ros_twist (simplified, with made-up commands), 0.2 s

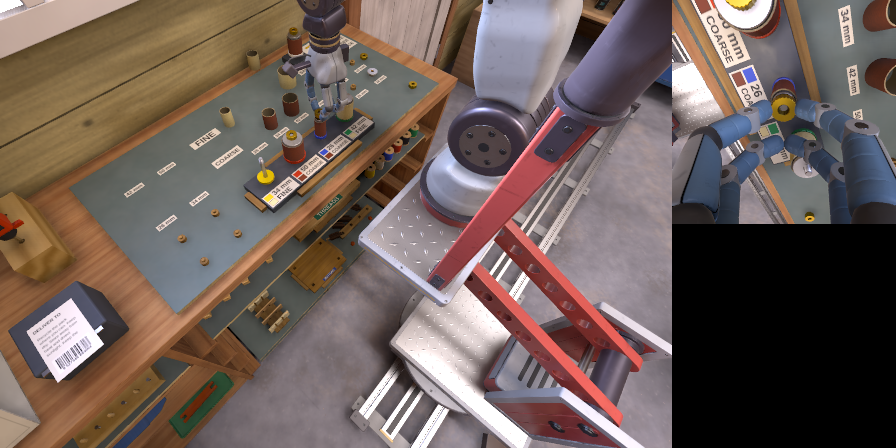R 638 24 937, 0 0 -100, 95 -31 0, 18, tips 18 -17 147, 18 17 147, -18 7 143, -18 -8 143. Base. Camera 228 465 1444, 32 -38 -87, -75 -66 1

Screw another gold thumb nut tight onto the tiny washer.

twist: {linear: {x: -0.030, y: 0.022, z: 0.000}, angular: {x: -0.01, y: 0.00, z: -2.13}}
gripper: {position: 0.002}
thumb: {thumb_x: 0.000, thumb_y: 0.000, thumb_z: 0.000}
index: {index_x: 0.000, index_y: 0.000, index_z: 0.000}
middle: {middle_x: 0.000, middle_y: 0.000, middle_z: 0.000}
ring: {ring_x: 0.000, ring_y: 0.006, ring_z: -0.001}
cmd_vel: {linear: {x: 0.000, y: 0.000}, angular: {z: 0.00}}
